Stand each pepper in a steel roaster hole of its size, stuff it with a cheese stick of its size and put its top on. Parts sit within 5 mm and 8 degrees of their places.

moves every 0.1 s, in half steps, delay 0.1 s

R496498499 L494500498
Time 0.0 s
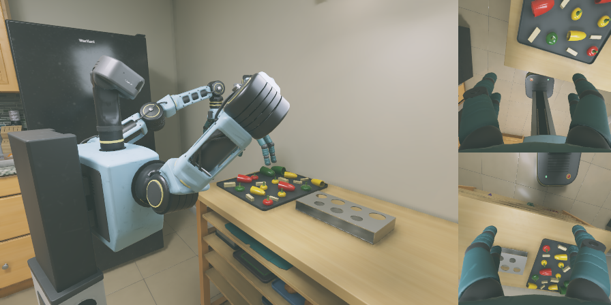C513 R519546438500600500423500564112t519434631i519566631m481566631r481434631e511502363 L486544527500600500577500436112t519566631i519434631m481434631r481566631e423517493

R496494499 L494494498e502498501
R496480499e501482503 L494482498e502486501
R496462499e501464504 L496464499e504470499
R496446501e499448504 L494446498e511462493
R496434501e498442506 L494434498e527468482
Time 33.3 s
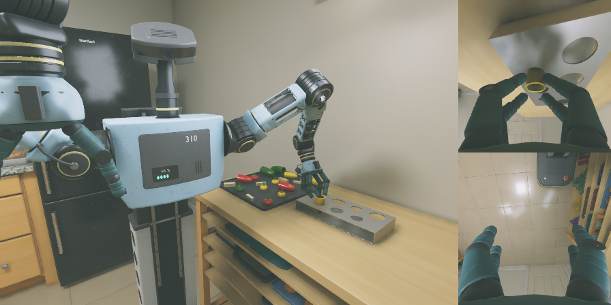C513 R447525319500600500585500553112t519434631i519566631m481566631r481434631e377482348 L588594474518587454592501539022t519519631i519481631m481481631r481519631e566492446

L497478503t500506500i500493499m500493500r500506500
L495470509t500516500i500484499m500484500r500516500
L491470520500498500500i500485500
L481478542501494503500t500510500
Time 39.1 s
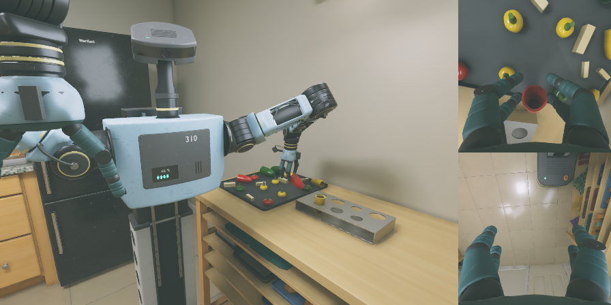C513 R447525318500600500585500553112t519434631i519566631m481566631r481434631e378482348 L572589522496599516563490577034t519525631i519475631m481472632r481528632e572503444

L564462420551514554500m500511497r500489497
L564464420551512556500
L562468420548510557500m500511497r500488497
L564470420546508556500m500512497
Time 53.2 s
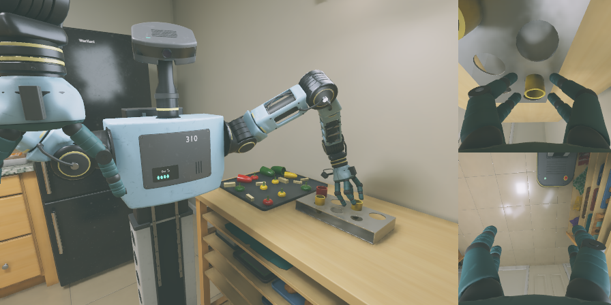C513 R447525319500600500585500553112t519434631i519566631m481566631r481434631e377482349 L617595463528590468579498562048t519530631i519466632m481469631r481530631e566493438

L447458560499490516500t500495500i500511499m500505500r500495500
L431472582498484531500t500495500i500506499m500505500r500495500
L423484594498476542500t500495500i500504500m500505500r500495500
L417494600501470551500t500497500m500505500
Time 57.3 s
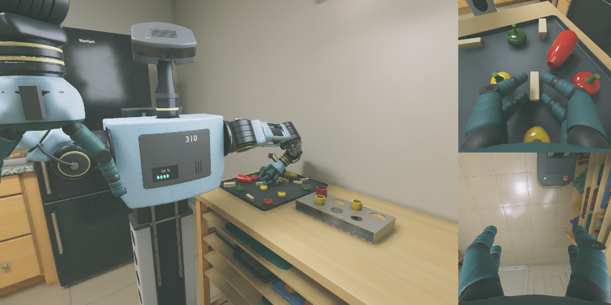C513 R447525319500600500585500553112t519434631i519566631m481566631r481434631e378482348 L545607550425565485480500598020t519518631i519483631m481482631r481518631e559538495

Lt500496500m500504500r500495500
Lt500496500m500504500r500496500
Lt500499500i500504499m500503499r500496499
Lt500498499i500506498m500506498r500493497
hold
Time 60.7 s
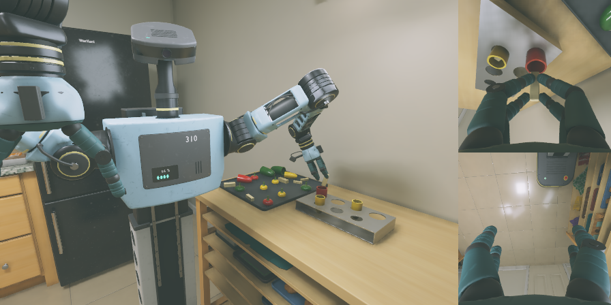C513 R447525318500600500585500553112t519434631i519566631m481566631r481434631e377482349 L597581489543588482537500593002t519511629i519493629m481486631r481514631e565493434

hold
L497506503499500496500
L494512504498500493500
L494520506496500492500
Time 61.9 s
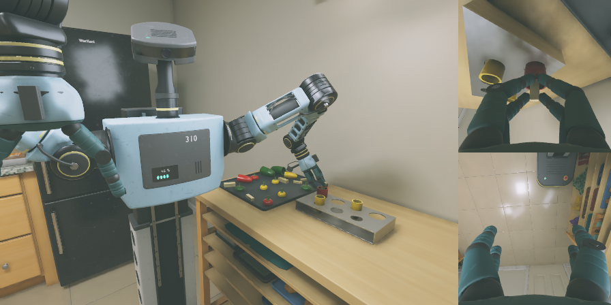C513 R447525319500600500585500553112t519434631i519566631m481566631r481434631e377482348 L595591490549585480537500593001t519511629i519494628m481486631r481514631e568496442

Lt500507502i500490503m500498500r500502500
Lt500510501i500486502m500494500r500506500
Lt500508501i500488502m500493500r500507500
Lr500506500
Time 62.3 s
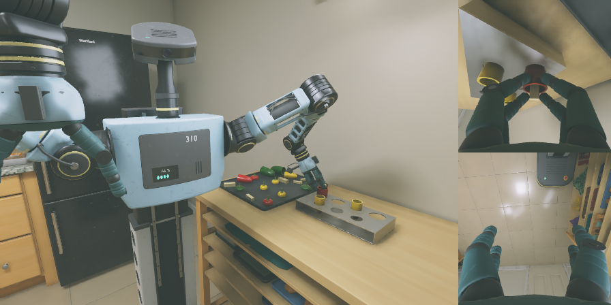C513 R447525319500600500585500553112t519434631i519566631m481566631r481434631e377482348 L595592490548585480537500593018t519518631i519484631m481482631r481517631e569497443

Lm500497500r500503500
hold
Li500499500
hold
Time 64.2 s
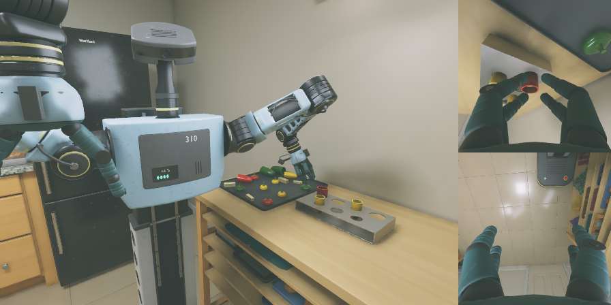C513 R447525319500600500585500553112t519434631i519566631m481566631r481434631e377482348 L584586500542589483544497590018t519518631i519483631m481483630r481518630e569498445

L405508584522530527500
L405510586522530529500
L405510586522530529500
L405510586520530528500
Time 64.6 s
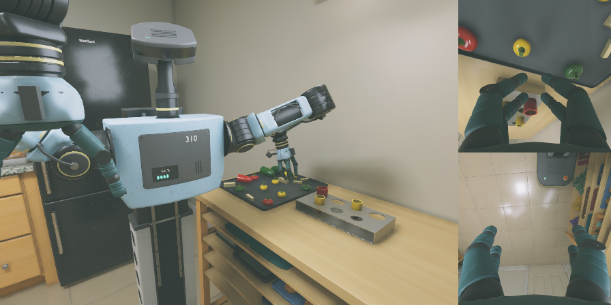C513 R447525318500600500585500553112t519434631i519566631m481566631r481434631e377482348 L568588514526596489559494580020t519518632i519481632m481482631r481518631e572504453

L407510584519532530500
L408512582517530529500
L418512573513524524500
L428510562509516516500
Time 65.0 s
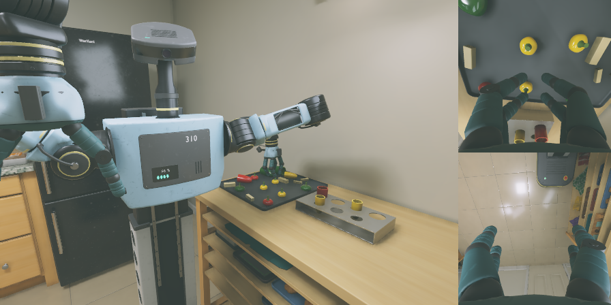C513 R447525319500600500585500553112t519434631i519566631m481566631r481434631e377482348 L552590528508600496574497568020t519518632i519481632m481482631r481518631e573511463

L446506547506510508500
L462506531
L477502517
hold
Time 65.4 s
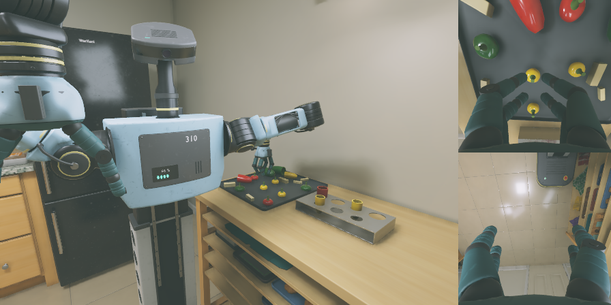C513 R447525319500600500585500553112t519434631i519566631m481566631r481434631e378482348 L542591537500600500579500562020t519518632i519481632m481482631r481518631e572516471

hold
hold
hold
hold
L498510499
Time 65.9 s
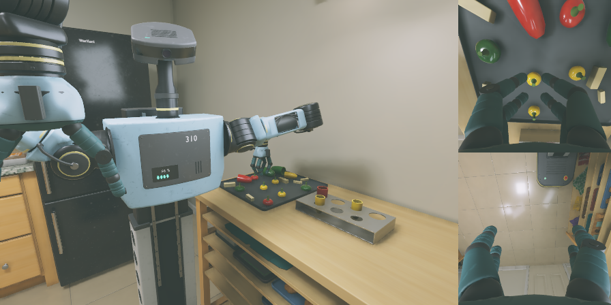C513 R447525319500600500585500553112t519434631i519566631m481566631r481434631e378482348 L540591538500600500579500562020t519518632i519481632m481482631r481518631e572517472

L498520499
L499538497
L499548496
L498552495
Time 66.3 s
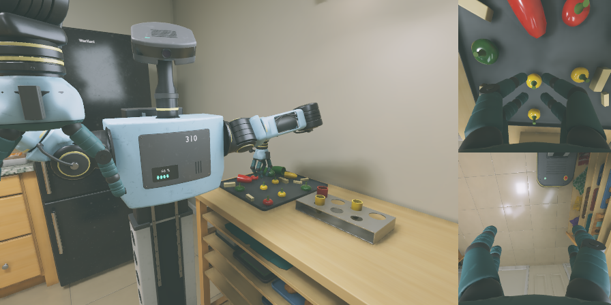C513 R447525319500600500585500553112t519434631i519566631m481566631r481434631e378482348 L540595538500600500579500562020t519518632i519481632m481482631r481518631e572517473

L497546497
L498536499
L498524499
L498514499
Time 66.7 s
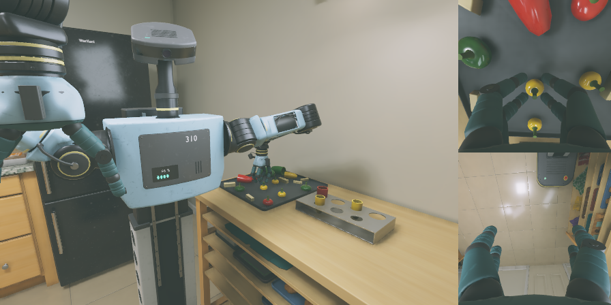C513 R447525319500600500585500553112t519434631i519566631m481566631r481434631e378482348 L540603538500600500579500562020t519518632i519481632m481482631r481518631e572518474

hold
L497500501
Lt500494500i500507500m500506500r500494500
hold
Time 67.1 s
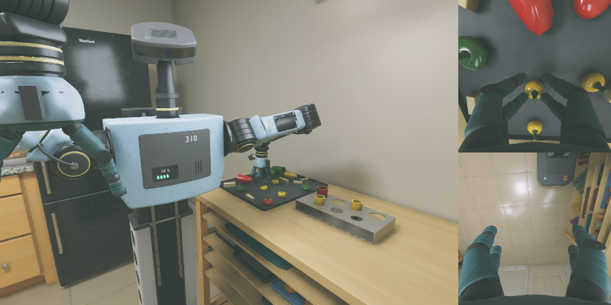C513 R447525319500600500585500553112t519434631i519566631m481566631r481434631e378482348 L540604537500600500579500562020t519518632i519481632m481482631r481518631e571519475

Lt500493500m500506500r500494500
Lt500493499i500507499m500506499r500494499
Lt500494500i500507500m500506500r500494500
Lt500494500i500506500m500506500r500494500
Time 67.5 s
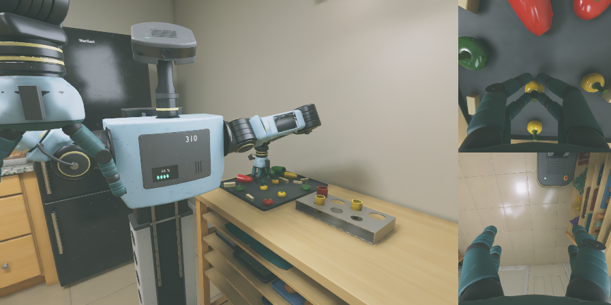C513 R447525319500600500585500553112t519434631i519566631m481566631r481434631e378482348 L540604538500600500579500562003t519509631i519489631m481489631r481511631e571519475

Lt500496500i500505500m500500499r500500499
Lt500497498i500504497m500506497r500494497
Li500504497
Li500504497
hold
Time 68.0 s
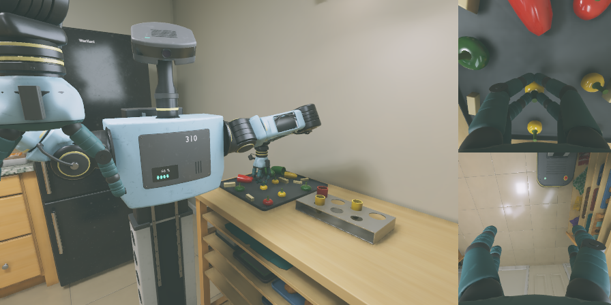C513 R447525319500600500585500553112t519434631i519566631m481566631r481434631e378482348 L540604538500600500579500562000t519506631i519493631m481490631r481510631e571519475

hold
L498488499
L499478497
L503462492
L510454484500498500500
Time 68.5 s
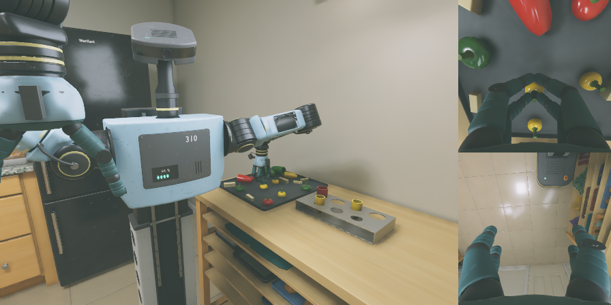C513 R447525319500600500585500553112t519434631i519566631m481566631r481434631e378482348 L540602537500600500579500562000t519506631i519493631m481490631r481510631e572518474

L525448464499492502500
L539450442499484502500
L553454421500474500500
L560460406498466499500
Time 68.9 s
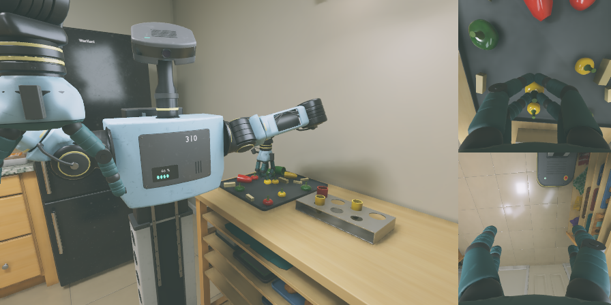C513 R447525319500600500585500553112t519434631i519566631m481566631r481434631e378482348 L545594531500600501575500566000t519506631i519493631m481490631r481510631e573514467

L565466398498460499500
L566470396498460499500
L566472396498458499500
L566472396498460499500
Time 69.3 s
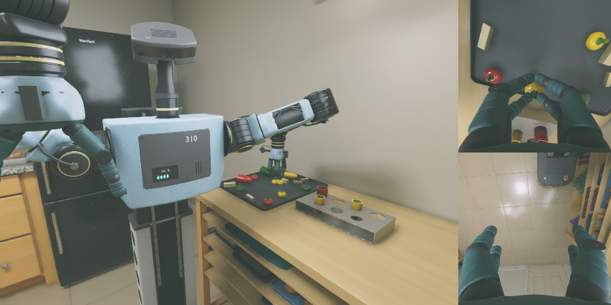C513 R447525318500600500585500553112t519434631i519566631m481566631r481434631e378482348 L557588514500600501558499581000t519506631i519493631m481490631r481510631e573506447

L568472395498458499500
L568472395497460501500
L568472395497460501500t500499499
L568474396498460499500
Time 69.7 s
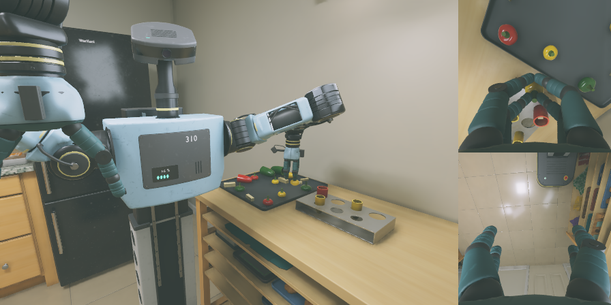C513 R447525318500600500585500553112t519434631i519566631m481566631r481434631e377482349 L568583496500600501537499593000t519506631i519493631m481490631r481510631e568503426

L566478400498462499500
L562484405496468499500i500503499
L555494420496476499500
L543504437498486499500t500498500
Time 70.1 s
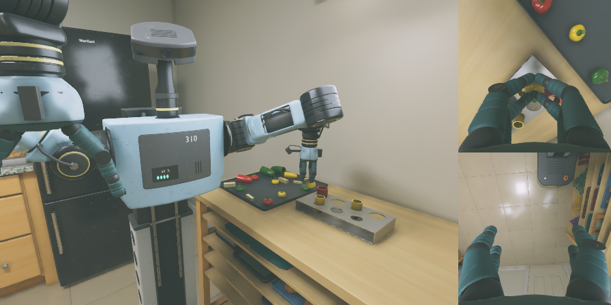C513 R447525318500600500585500553112t519434631i519566631m481566631r481434631e377482349 L580580478499600501517499599000t519506630i519493630m481490631r481510631e559505409

L528512461498492499500
L515518480
L506514494t500498499
hold
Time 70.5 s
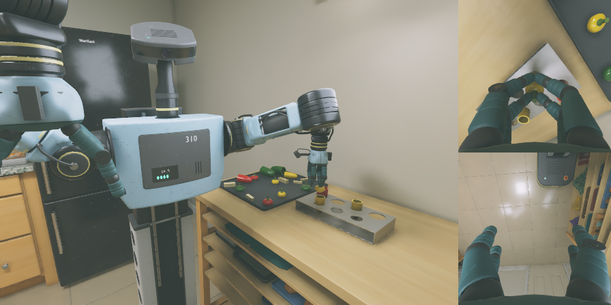C513 R447525318500600500585500553112t519434631i519566631m481566631r481434631e377482349 L585582472499600500512500599000t519506631i519493631m481490631r481510631e556507404

hold
hold
L500508500
L502518501
L502524501
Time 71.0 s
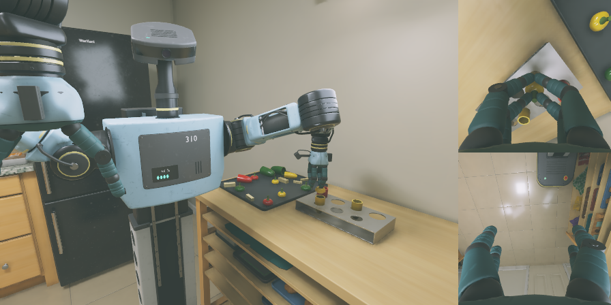C513 R447525318500600500585500553112t519434631i519566631m481566631r481434631e377482349 L585583471500600500512500599000t519506630i519493631m481490631r481510631e556507404

L501526503
L499522502
L497518501r500495498
L497510501t500501500i500500499m500502499r500498499
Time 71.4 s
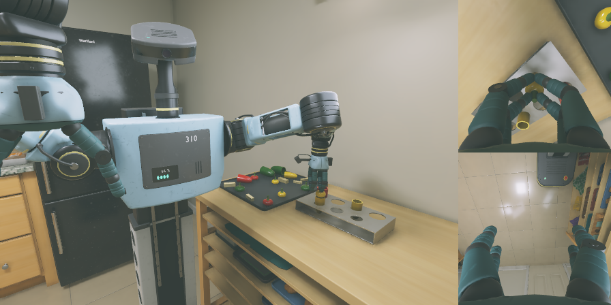C513 R447525318500600500585500553112t519434631i519566631m481566631r481434631e377482349 L585587471499600500512500599000t519506630i519493631m481490631r481510631e557509405

Lt500507500i500494500m500497499r500503499
Lt500510501i500490501m500494500r500506500
L499500502t500509501i500491501m500493500r500507500
hold
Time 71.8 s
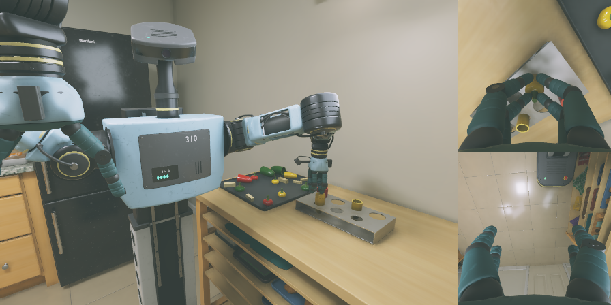C513 R447525318500600500585500553112t519434631i519566631m481566631r481434631e377482349 L585588471500600500512500599007t519512631i519489631m481487631r481512631e557509405

Lm500497500r500503500
Lm500499500r500501500
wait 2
L497488501
L497478503t500506500i500495500m500495500r500505500
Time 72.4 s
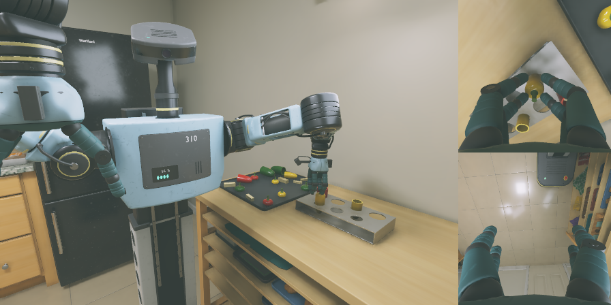C513 R447525318500600500585500553112t519434631i519566631m481566631r481434631e377482349 L585588471500600500512500599017t519517631i519483631m481482631r481518631e558509405

L494470511t500518500i500483500m500483500r500517500
L492470523t500521500i500479500m500480500r500520500
L484476547500502500500
L477484572503506499500
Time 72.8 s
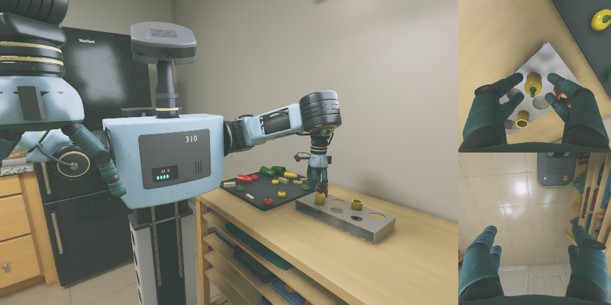C513 R447525318500600500585500553112t519434631i519566631m481566631r481434631e377482349 L585584473500600500512500599044t519531632i519471632m481471631r481529631e557508405

L467494601504510499500
L461502618508516501500m500498500r500502500
L460508628510520501500
L459510630512524502500
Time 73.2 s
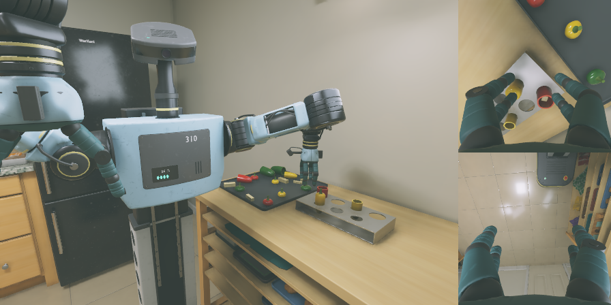C513 R447525318500600500585500553112t519434631i519566631m481566631r481434631e377482349 L580583487500600501517499599060t519538632i519462631m481462631r481538631e564507415

L459512632511526504500
L459512632513528505500
L457512631513528505500
L459510632514528503500
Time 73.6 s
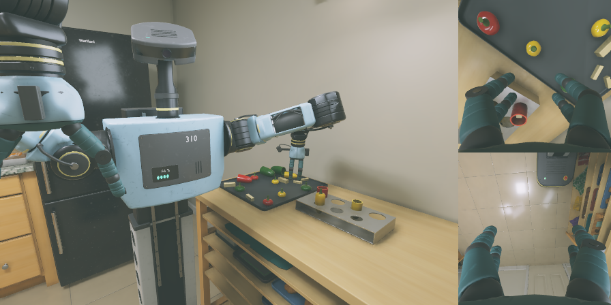C513 R447525319500600500585500553112t519434631i519566631m481566631r481434631e377482349 L573585510499600507532494595061t519539632i519462631m481462631r481538631e572509433

L459510632514528503500
L459510632513526505500
L458510634513526505500
L458510634513526505500
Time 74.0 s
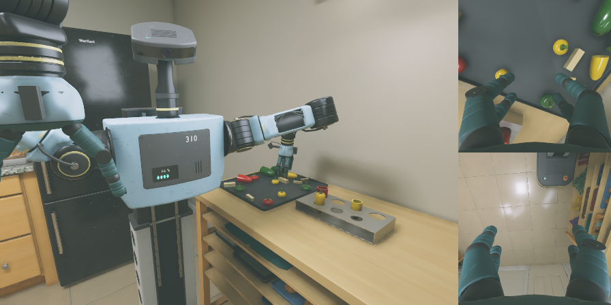C513 R447525319500600500585500553112t519434631i519566631m481566631r481434631e377482348 L567587532498599514547489588061t519539632i519462631m481462631r481538631e575512451

L459510632513528505500
L459510632514528507500
L460510632514528507500
L460510632514526507500
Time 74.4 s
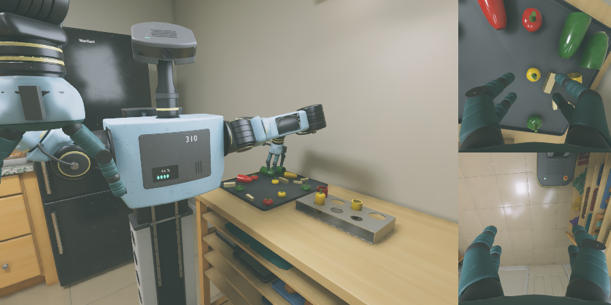C513 R447525319500600500585500553112t519434631i519566631m481566631r481434631e378482348 L560589555497598521561485578061t519539632i519462631m481462631r481538631e573519470

L461510630513524506500
L460510628511522506500
L464510617509516503500
L467508601508510501500
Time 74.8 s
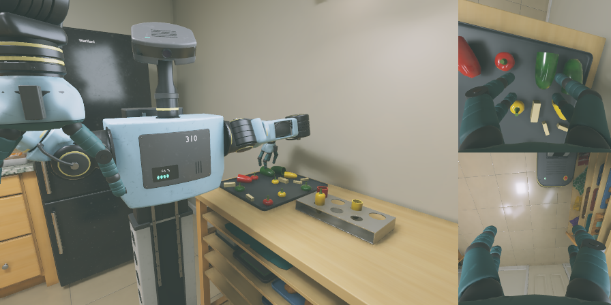C513 R447525319500600500585500553112t519434631i519566631m481566631r481434631e378482348 L553590577496596527572484568061t519539632i519462631m481462631r481538631e566528487

L476506576504506499500
L484502552
L493500527
L496498511
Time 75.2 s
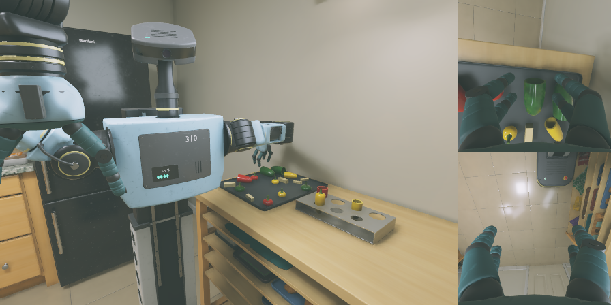C513 R447525319500600500585500553112t519434631i519566631m481566631r481434631e378482348 L548592592496596529575484564061t519539632i519462631m481462631r481538631e555535500

hold
hold
hold
hold
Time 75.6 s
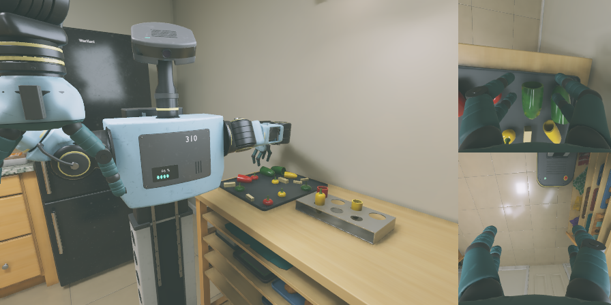C513 R447525319500600500585500553112t519434631i519566631m481566631r481434631e378482348 L548592594496595530575483564061t519539632i519462631m481462631r481538631e553536501

hold
L501498498
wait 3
L498508499
L501518498
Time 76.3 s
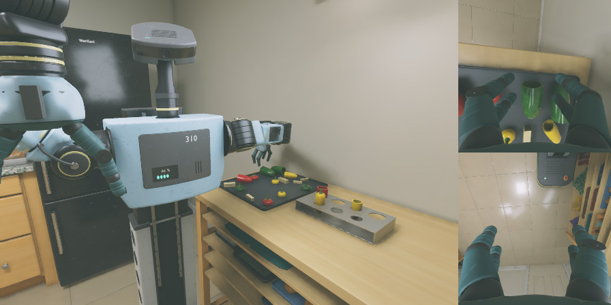C513 R447525319500600500585500553112t519434631i519566631m481566631r481434631e378482348 L548592593496595530575483563061t519539632i519462631m481462631r481538631e553535501

L503536499503504499500
L504548499503506499500
L504550499
L501544498
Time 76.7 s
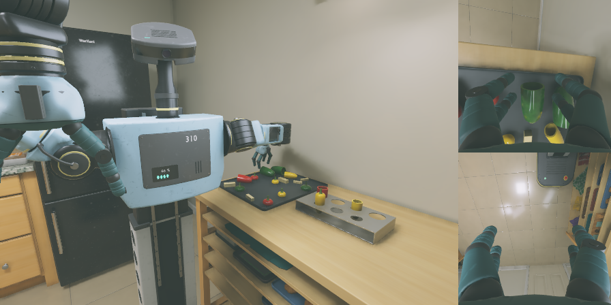C513 R447525319500600500585500553112t519434631i519566631m481566631r481434631e378482348 L549597593497595531576482562061t519539632i519462631m481462631r481538631e553537501

L501534498
L498524499
L498514499
hold
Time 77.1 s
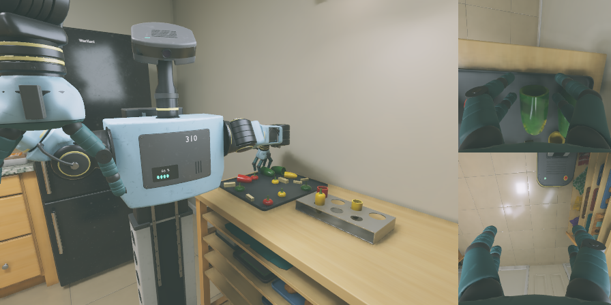C513 R447525319500600500585500553112t519434631i519566631m481566631r481434631e378482348 L549604593497595531577482561061t519539632i519462631m481462631r481538631e552538501

hold
Lt500495500i500505500m500505500r500495500
Lt500490500
Lt500496500m500505500r500495500
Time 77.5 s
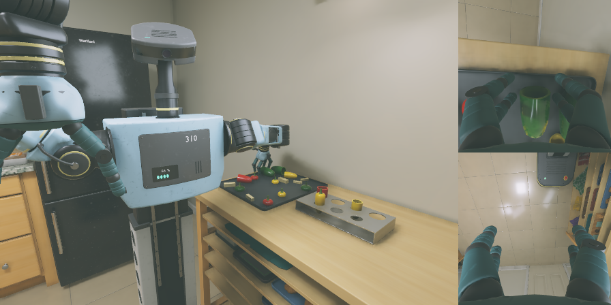C513 R447525319500600500585500553112t519434631i519566631m481566631r481434631e378482348 L549605593497595531577482561060t519538632i519462631m481462631r481538631e552539501

Lt500495500i500505500m500505500r500495500
Li500505500m500505500r500495500
Lt500497499i500503499m500503499r500497499
Lt500495499i500507499m500507499r500493499
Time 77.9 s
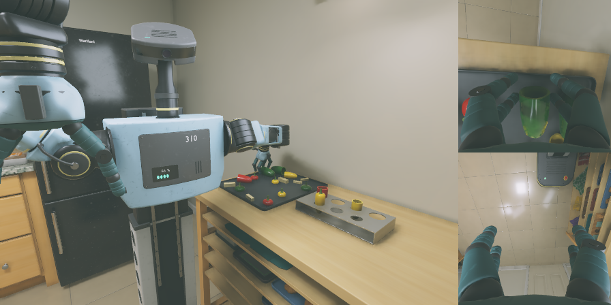C513 R447525319500600500585500553112t519434631i519566631m481566631r481434631e378482348 L549605593497595531577482561047t519531632i519468631m481468631r481532631e552539501

Lt500493498i500510498m500511498r500489498
hold
Lt500502500i500498500m500502500r500498500
Lt500505501i500495501m500502500r500498500
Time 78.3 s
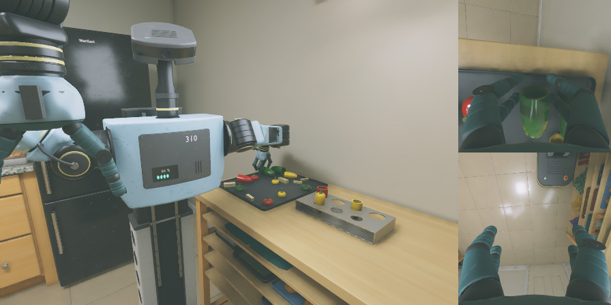C513 R447525319500600500585500553112t519434631i519566631m481566631r481434631e378482348 L549605594497595531577482561032t519524630i519476630m481469631r481531631e552539501

Lm500503500r500497500
hold
Lm500504500r500496500
L498496499m500505500r500495500
L498486499
